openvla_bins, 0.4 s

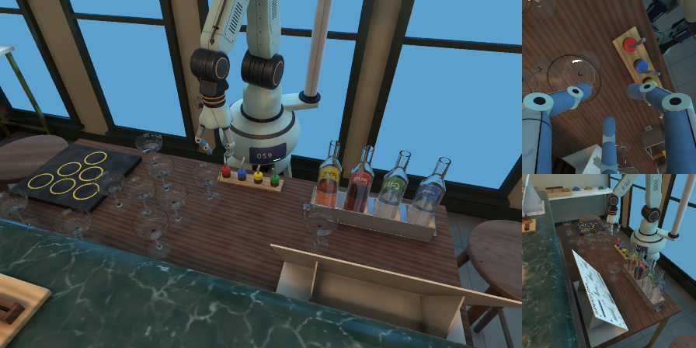R -121 -76 929, 2 77 64, 98 -14 15, 50, tips 0 -33 147, 28 16 147, -29 16 147. Base. Camera 714, -1 -76 -64

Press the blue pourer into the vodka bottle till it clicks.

121 135 136 128 123 123 90 128 128 128 128 128 128 128 128 128 128 128 128
